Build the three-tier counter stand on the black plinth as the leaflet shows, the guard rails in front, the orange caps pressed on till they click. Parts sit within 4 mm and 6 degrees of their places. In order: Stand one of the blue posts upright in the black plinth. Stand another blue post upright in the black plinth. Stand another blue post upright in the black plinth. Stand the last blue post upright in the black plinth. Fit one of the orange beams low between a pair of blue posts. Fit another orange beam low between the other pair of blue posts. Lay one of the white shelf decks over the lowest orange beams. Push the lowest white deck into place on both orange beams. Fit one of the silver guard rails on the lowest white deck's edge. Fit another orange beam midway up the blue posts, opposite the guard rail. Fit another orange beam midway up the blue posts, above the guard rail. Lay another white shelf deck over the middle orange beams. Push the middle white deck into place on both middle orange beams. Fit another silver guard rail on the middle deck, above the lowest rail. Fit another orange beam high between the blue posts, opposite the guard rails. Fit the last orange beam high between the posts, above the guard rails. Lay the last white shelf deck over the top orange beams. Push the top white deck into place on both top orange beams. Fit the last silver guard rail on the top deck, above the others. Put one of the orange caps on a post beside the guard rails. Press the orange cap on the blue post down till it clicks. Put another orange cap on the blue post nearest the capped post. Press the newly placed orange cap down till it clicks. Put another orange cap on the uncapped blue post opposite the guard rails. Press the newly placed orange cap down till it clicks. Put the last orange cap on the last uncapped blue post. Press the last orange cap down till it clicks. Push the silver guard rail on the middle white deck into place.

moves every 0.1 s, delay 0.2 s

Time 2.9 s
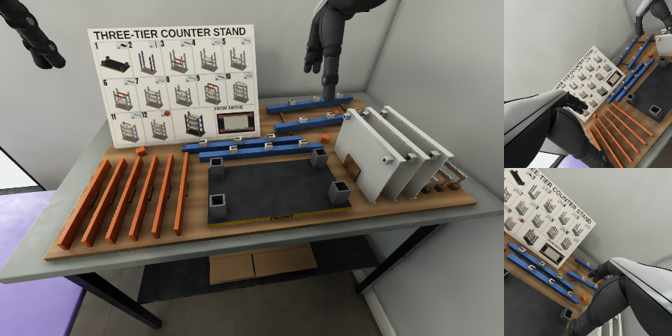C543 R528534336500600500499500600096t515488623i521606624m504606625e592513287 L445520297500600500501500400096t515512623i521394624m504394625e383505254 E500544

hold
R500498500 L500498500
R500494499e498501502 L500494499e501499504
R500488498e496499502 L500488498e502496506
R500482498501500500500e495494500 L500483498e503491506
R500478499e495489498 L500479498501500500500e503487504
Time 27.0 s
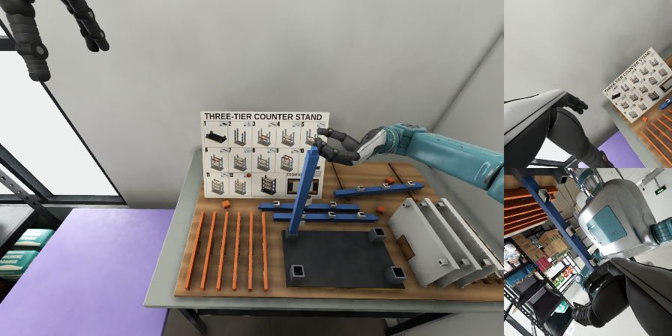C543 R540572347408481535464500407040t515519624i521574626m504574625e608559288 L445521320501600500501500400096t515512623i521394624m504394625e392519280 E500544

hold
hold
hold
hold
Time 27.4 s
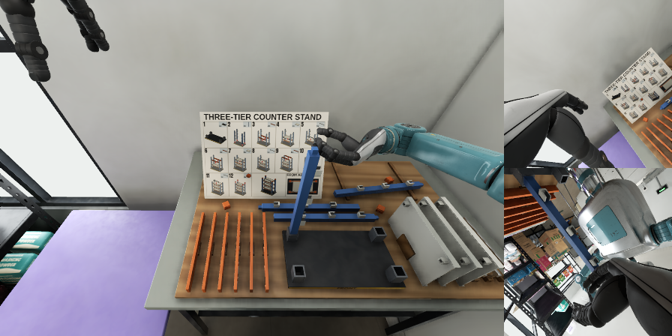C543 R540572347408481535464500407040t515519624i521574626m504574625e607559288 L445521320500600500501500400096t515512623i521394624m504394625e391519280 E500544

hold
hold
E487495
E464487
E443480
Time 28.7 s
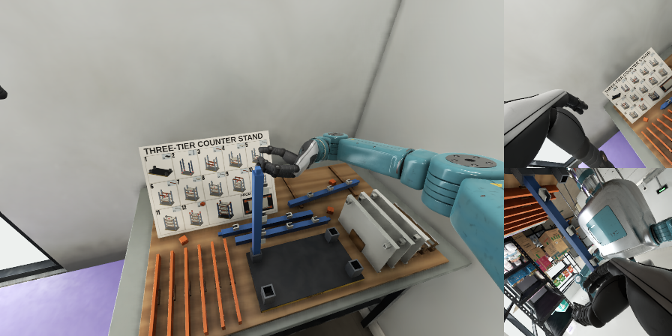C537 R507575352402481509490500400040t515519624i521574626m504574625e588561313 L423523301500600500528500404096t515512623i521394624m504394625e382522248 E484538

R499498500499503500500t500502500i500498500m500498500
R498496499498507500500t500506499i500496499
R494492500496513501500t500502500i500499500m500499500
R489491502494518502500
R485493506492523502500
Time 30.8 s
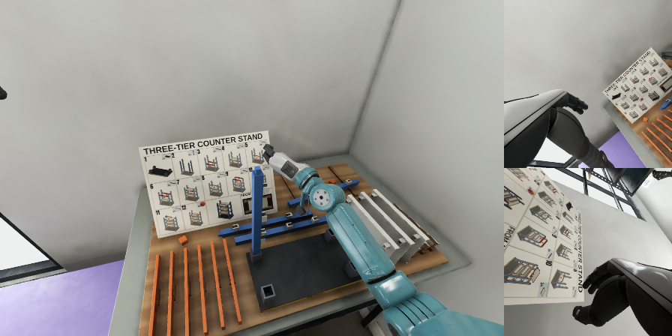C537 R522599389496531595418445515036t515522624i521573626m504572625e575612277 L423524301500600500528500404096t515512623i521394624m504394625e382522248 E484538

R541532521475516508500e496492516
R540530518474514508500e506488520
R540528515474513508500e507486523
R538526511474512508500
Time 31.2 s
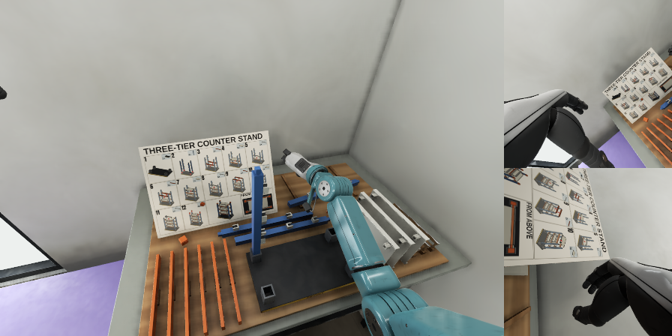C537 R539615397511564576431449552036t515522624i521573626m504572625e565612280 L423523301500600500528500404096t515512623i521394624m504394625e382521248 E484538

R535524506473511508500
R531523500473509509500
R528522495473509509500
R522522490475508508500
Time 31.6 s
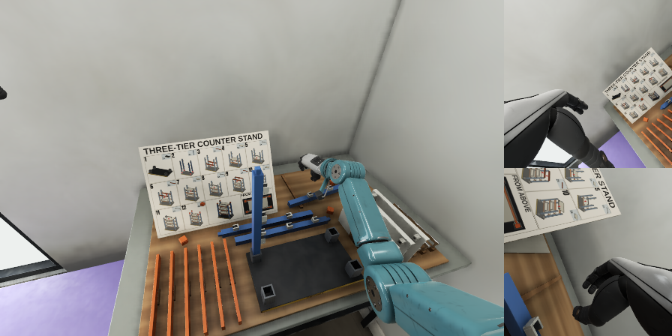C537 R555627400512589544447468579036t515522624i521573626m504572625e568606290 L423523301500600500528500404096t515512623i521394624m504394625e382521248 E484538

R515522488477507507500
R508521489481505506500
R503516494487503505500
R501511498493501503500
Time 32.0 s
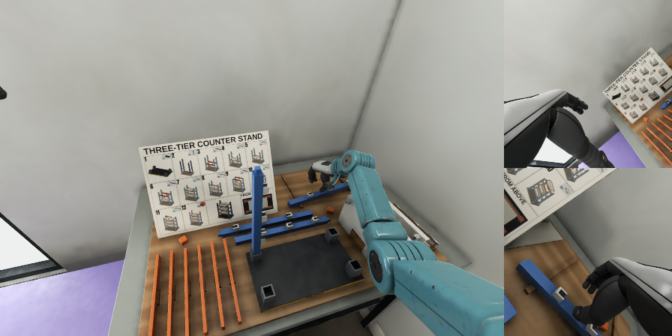C537 R563637395503600509459493591036t515522624i521573626m504572625e570598298 L423523301500600500528500404096t515512623i521394624m504394625e382521248 E484538

R500505500
hold
hold
hold
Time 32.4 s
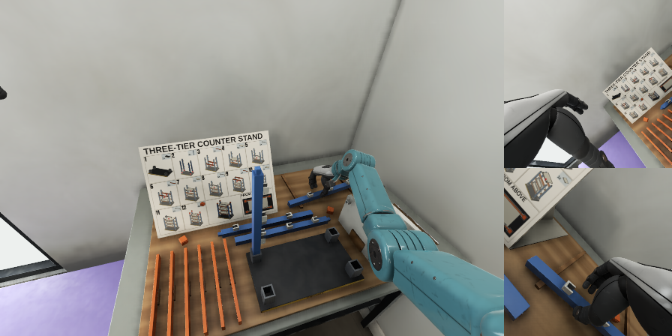C537 R563641393500600500461500592036t515522624i521573626m504572625e570595301 L423523301500600500528500404096t515512623i521394624m504394625e382521248 E484538

R500504500
R500508500
R500511500500501500500
R500513500
R500512501
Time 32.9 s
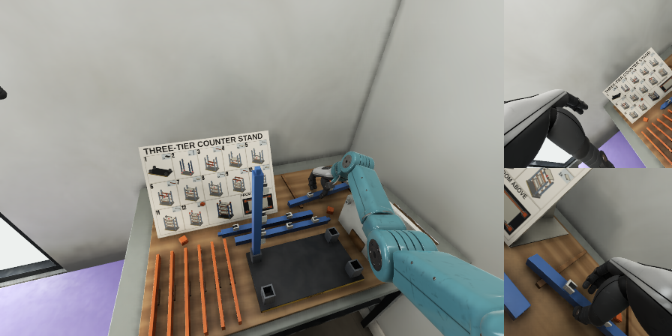C537 R563644393500600500461500592036t515522624i521573626m504572625e570595301 L423523301500600500528500404096t515512623i521394624m504394625e382521248 E484538

R500509501
R500505500
hold
hold
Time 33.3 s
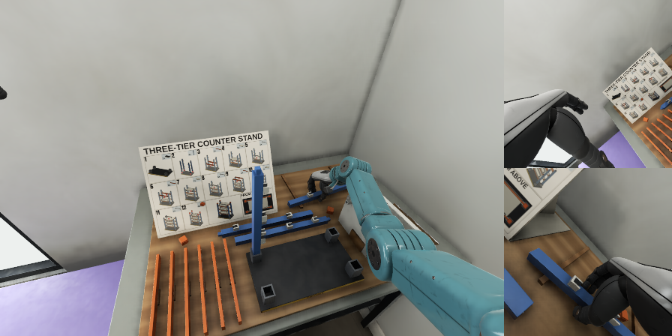C537 R563648394500600500461500592036t515522624i521573626m504572625e570595301 L423523301500600500528500404096t515512623i521394624m504394625e382521248 E484538

hold
Rt501510501i501494501m499494502
Rt502517498i501488498m500489496
Rt503523493i501488497m501489496
Rt504523491i500488496m501489495
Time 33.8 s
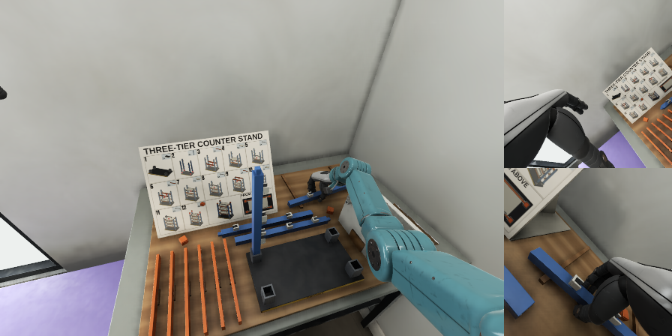C537 R563648393500600500461500592028t516526625i522570626m504569626e570595301 L423523301500600500528500404096t515512623i521394624m504394625e382521248 E484538

Rt503522490i500488496m501489495
Rt502522490i500488496
Rt501522490
hold
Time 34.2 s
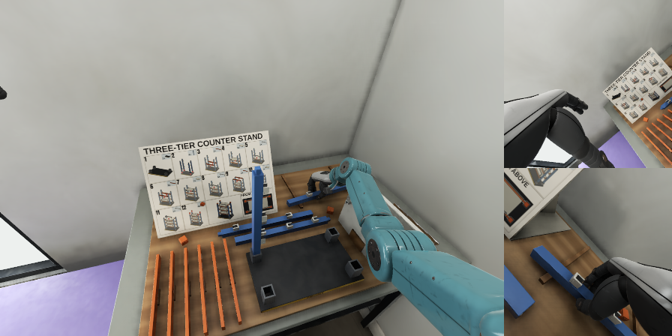C537 R563648393500600500461500592014t518535623i524564625m505564623e570595301 L423523301500600500528500404096t515512623i521394624m504394625e382521248 E484538

hold
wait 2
R500493500
R500487500
R500482500
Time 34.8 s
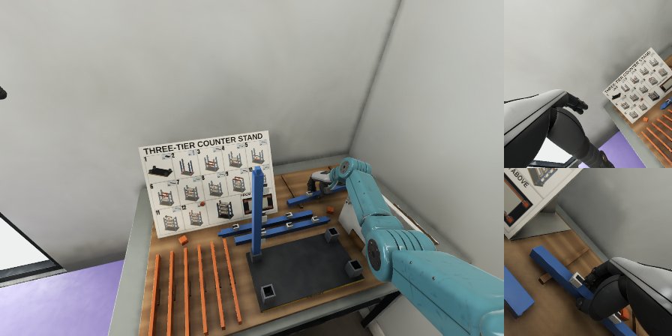C537 R563648393500600500461500592014t518535622i525564625m505564623e570595301 L423523301500600500528500404096t515512623i521394624m504394625e382521248 E484538

R500480500501499498500
R502482498504499494500
R505484494508499489500
R507481489513499484500
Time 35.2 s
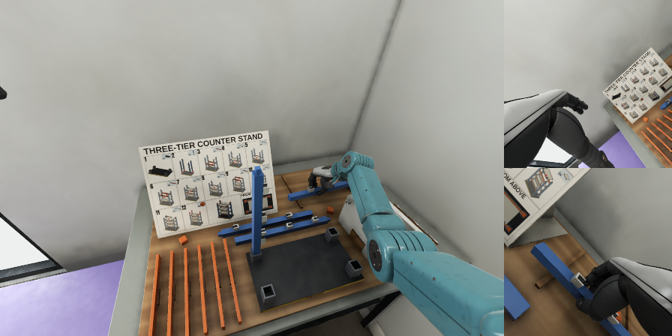C537 R563641393501600501461499592014t518535622i525564624m505564624e570595301 L423523301500600500528500404096t515512623i521394624m504394625e382521248 E484538

R507476484517499481500
R504474480518499478500e503527463
R501473477518500477500
R499474474518502476500
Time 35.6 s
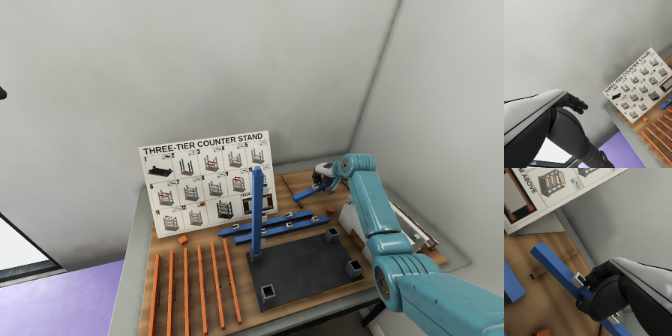C537 R567633390521596518459492591014t518535622i525564624m505564623e573604291 L423523301500600500528500404096t515512623i521394624m504394625e382521248 E484538

R497475472516504475500
R495475469514505474500
R494476467512506474500
R493478465509508473500
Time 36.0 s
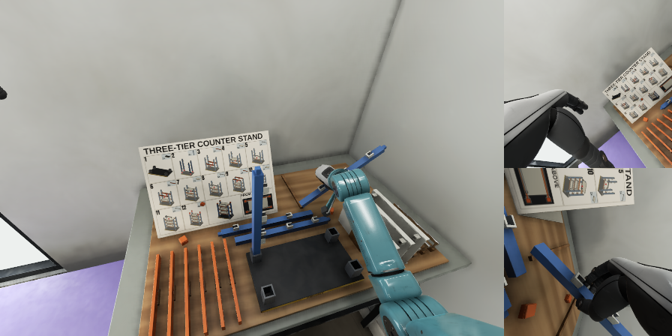C537 R568622380553575539457484589014t518535622i525564624m505564623e572613276 L423523301500600500528500404096t515512623i521394624m504394625e382521248 E484538

R492479463506508472500e496506481
R491481460504508471500e505504484
R492485458503508471500e505503483
R492492461502507473500
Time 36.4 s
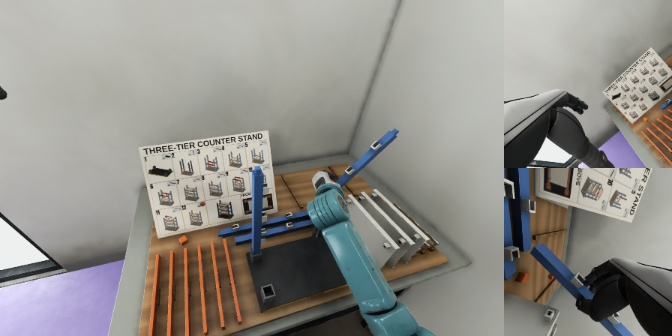C537 R566610363582539541460489591014t518535622i525564624m505564623e570618263 L423524301500600500528500404096t515512623i521394624m504394625e382522248 E484538

R493499466501506477500
R496505478500505483500
R498508490499503489500
R500506497
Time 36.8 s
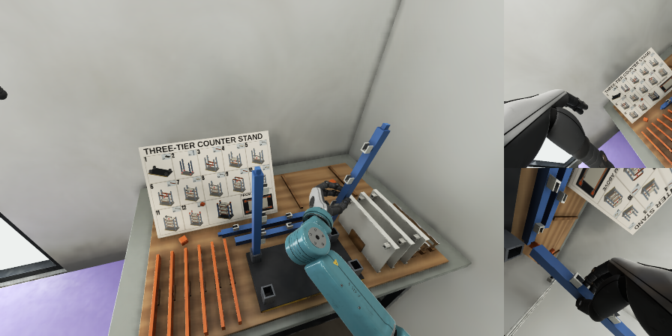C537 R564606348593509535465498594014t518535622i525564624m505564623e571619256 L423524301500600500528500404096t515512623i521394624m504394625e382522248 E484538

hold
R500500500500501500500
hold
hold
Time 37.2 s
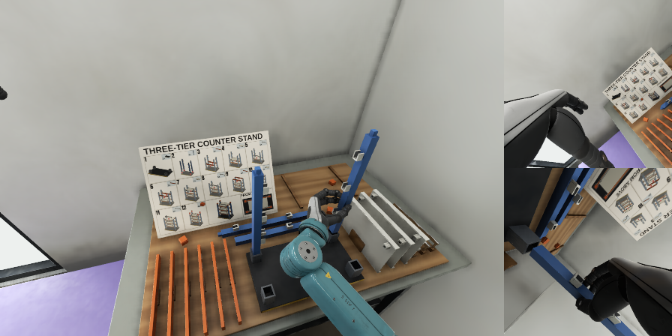C537 R563608345595500532468502595014t518535622i525564624m505564623e571619254 L423524301500600500528500404096t515512623i521394624m504394625e381522248 E484538

hold
hold
R501500501
hold
hold
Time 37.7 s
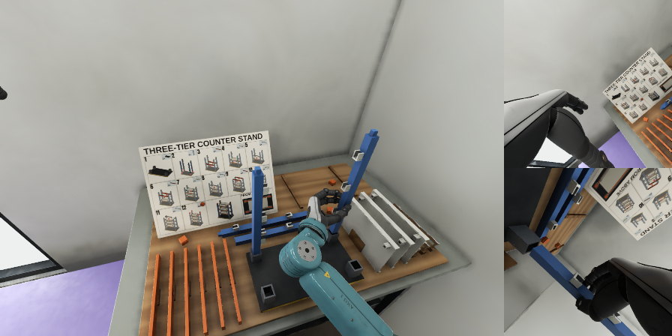C537 R563608345595500531469502595014t518535622i525564624m505564623e571619255 L423524301500600500528500404096t515512623i521394624m504394625e381522248 E484538

hold
R500500500
R500501500500500499500
R500502500501500499500
R500502500501500499500
R500502500
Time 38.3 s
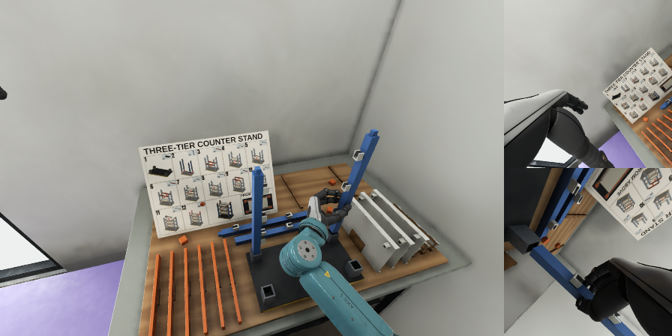C537 R563608346595500531469502595014t518535622i525564624m505564623e571619255 L423524301500600500528500404096t515512623i521394624m504394625e382522248 E484538

R500503500
R500503500
R500503500
R500504500
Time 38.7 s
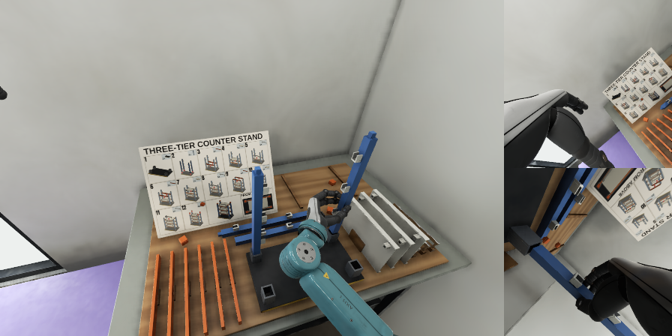C537 R563609346595499531469501595014t518535622i525564624m505564623e571619255 L423524301500600500528500404096t515512623i521394624m504394625e382522248 E484538

R500505500
R499505499
R499505499
R500506500
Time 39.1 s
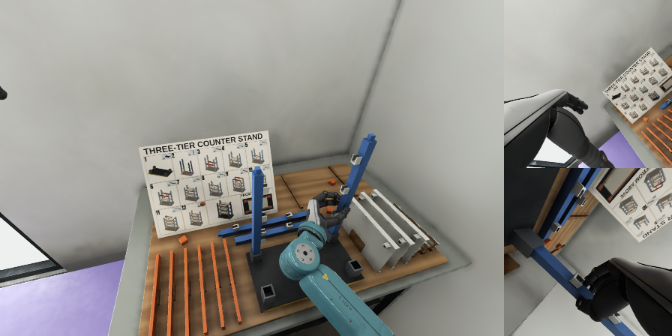C537 R563611346595499531469502595014t518535622i525564624m505564623e571619254 L423524301500600500528500404096t515512623i521394624m504394625e382522248 E484538

R500506500
R500506500
R500505500
R500505500
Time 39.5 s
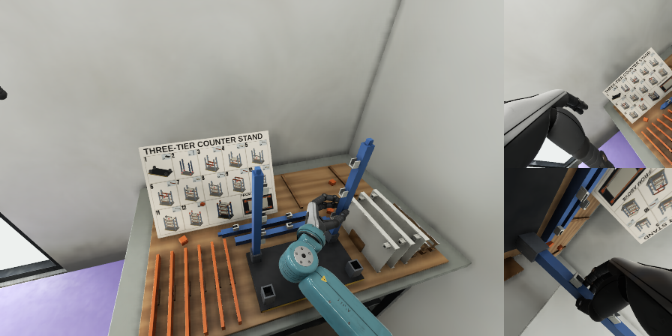C537 R563613346595498531469502595014t518535622i525564624m505564623e571619254 L423524301500600500528500404096t515512623i521394624m504394625e382522248 E484538

R500505500
R500506500
R500506500
R500506500
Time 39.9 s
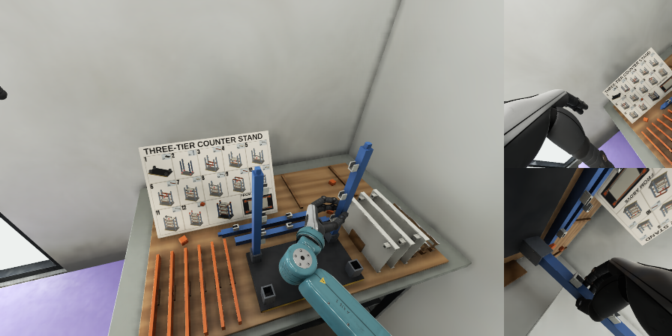C537 R563616346595498531469502595014t518535622i525564624m505564623e571620253 L423524301500600500528500404096t515512623i521394624m504394625e382522248 E484538

R500505500
R500505500
R500505500
R500504500
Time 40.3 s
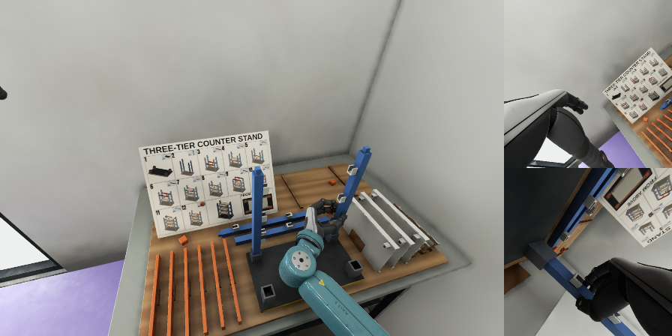C537 R563618346595499531469502595014t518535622i525564624m505564623e571620253 L423524301500600500528500404096t515512623i521394624m504394625e382522248 E484538

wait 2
R500501500t500516494i499492498m500492497
Rt500505498i500498499m500498499
Rt500499500i500501500m500501500
Rt500499500i500501500m500501500
Rt500499500i500502500m500502500
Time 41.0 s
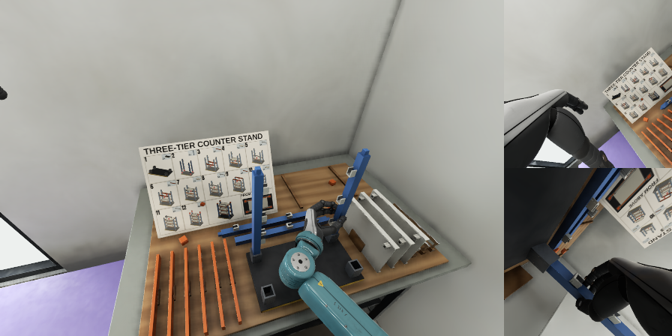C537 R563620346595498531469501595015t518535622i525565625m505565623e571620253 L423524301500600500528500404096t515512623i521394624m504394625e382522248 E484538

Rt500498500i500502500m500502500
Rt500491500i500507500m500507500
Rt499489501i498507500m499508501
Rt498490501i497505500m499505501
Rt498494501
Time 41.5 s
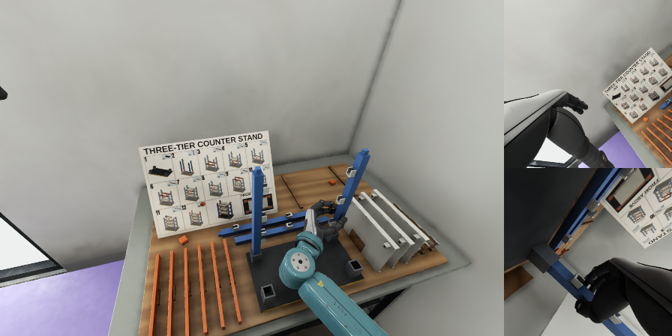C537 R563620346595499531469501595028t517528623i525571625m505571624e571620253 L423524301500600500528500404096t515512623i521394624m504394625e382522248 E484538

Ri498500501
Ri499500501
R498500499m500500501
R493500498
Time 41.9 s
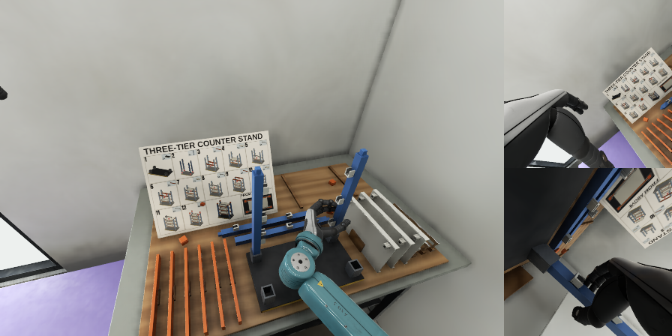C537 R563620346595499531469501595039t515520624i522574625m505574625e571620253 L423524301500600500528500404096t515512623i521394624m504394625e382522248 E484538

R486500496e494501503
R479500494e495500508
R477499493500499503500e495500509
R481497495500498511500e500499510
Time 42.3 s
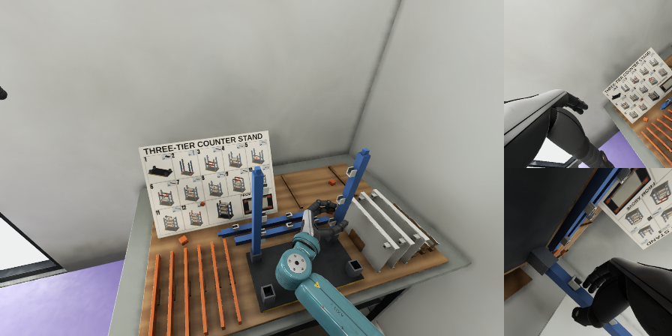C537 R560620345595499532468501595039t515520624i521574626m505574626e570620253 L423524301500600500528500404096t515512623i521394624m504394625e381522248 E484538

R487498499499498519500e501499507
R491501504498497524500e499499503
R492505508498497528500e498500501
R490509510498497529500e502499505
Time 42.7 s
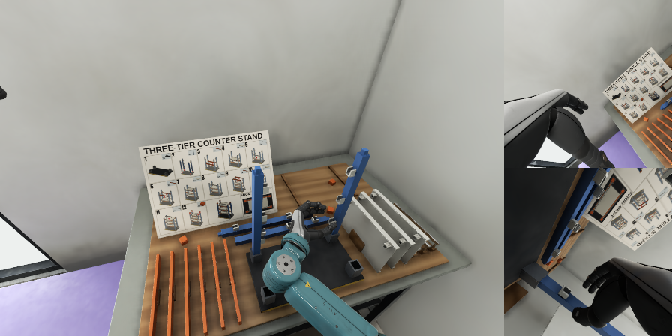C537 R552620343593513534466497594039t515520624i521574626m505574626e569619257 L423523301500600500528500404096t515512623i521394624m504394625e382521248 E484538

R488512511497497529500e504498507
R486514511497497529500e501499504
R483516512497497529500
R480518514497497530500e501499505
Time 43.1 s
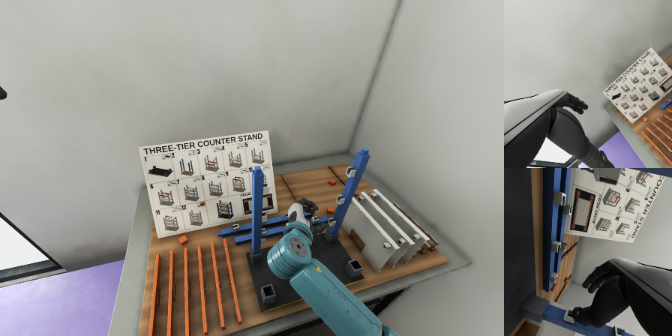C537 R547625347579550536466487593039t515520624i521574626m505574626e569619259 L423523301500600500528500404096t515512623i521394624m504394625e382522248 E484538

R479519515496497529500e505497509
R480519514496498526500e502498507
R481518512497498522500e498500503
R487512508498499516500
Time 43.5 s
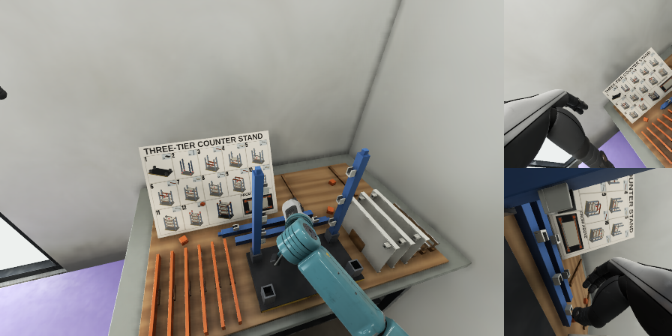C537 R538633353549580535470477593039t515520624i521574626m505574626e569619261 L423523301500600500528500404096t515512623i521394624m504394625e382521248 E484538

R494506504499499510500
hold
hold
hold
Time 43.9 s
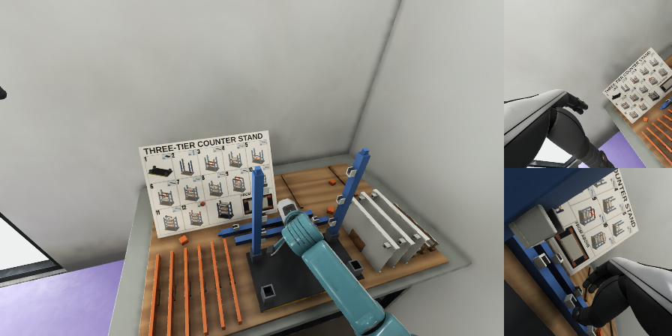C537 R532639356527590533474474593039t515520624i521574626m505574626e569618262 L423523301500600500528500404096t515512623i521394624m504394625e382521248 E484538

Rt500503501i500496500m500496500
Rt500504501i500494500m500494500
Rt500504501
R500501500t500503499i500497499m500498499
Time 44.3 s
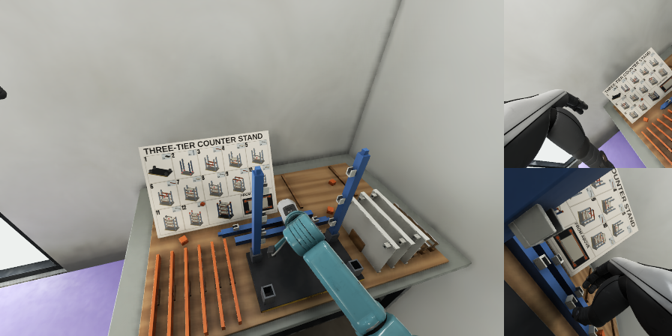C537 R532639356526591533474474593036t515521624i521572626m505572626e569618262 L423523301500600500528500404096t515512623i521394624m504394625e382521248 E484538

Rt500511497i499493498m500496498
R500500500t500502500i499500500m500499500
R500500500i500502501
R500504500
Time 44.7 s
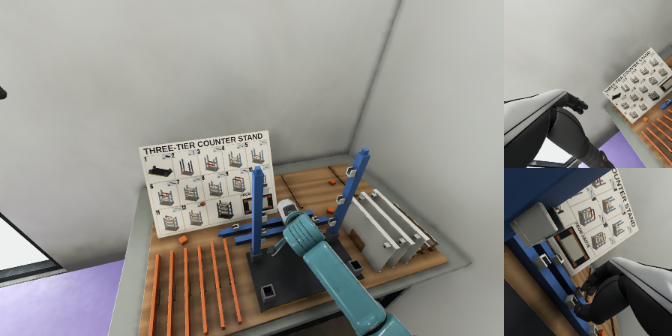C537 R532639356527591533474474593022t515529623i521565624m505567624e569618262 L423523301500600500528500404096t515512623i521394624m504394625e382521248 E484538

R500508500
R500512500
R500513500
R500512500
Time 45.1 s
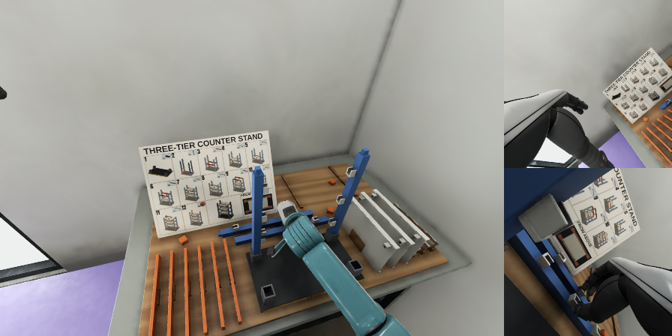C537 R532642356527591533474474593027t515526625i521568626m505567625e569619261 L423523301500600500528500404096t515512623i521394624m504394625e382521248 E484538

R500509500
R500505500
hold
hold
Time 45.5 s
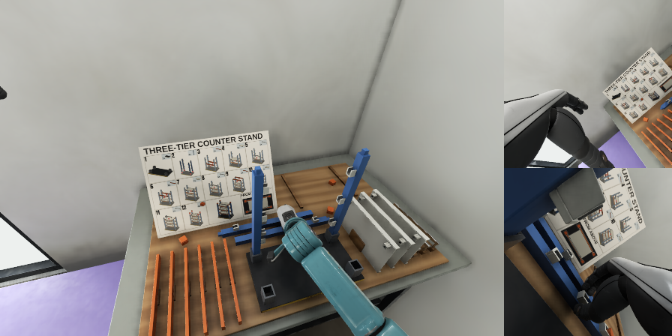C537 R532646356527591533474474593027t515526625i521568626m505567625e569619260 L423523301500600500528500404096t515512623i521394624m504394625e382521248 E484538

Rt500503500i500499500m500499500
Rt501513499i501494500m499492499
Rt503523493i501488497m500489496
Rt503517494i501488496m500489495
Rt502511498i500488496m501489495
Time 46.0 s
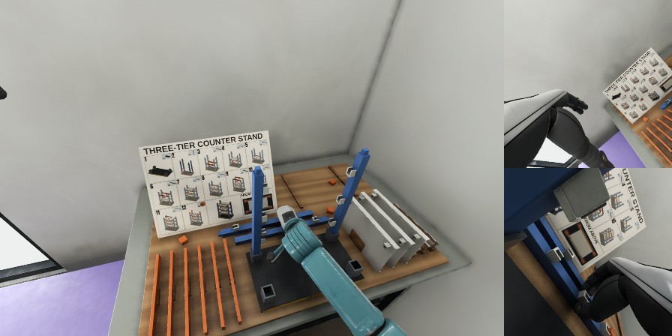C537 R532646356527591533474474593021t516530625i521566626m504565625e569619260 L423523301500600500528500404096t515512623i521394624m504394625e382521248 E484538

Rt504521492i499489496m501489495
Rt504523490i499489496m501489495
Rm501489494
Ri498489495
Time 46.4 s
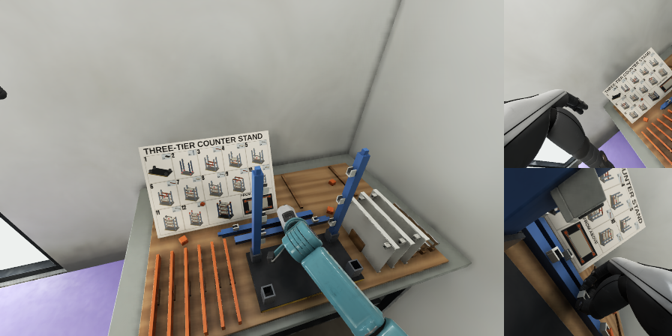C537 R532646356527591533474474593010t517535624i523559624m505560623e569619260 L423523301500600500528500404096t515512623i521394624m504394625e382521248 E484538

Rt503522490
hold
hold
R499494500
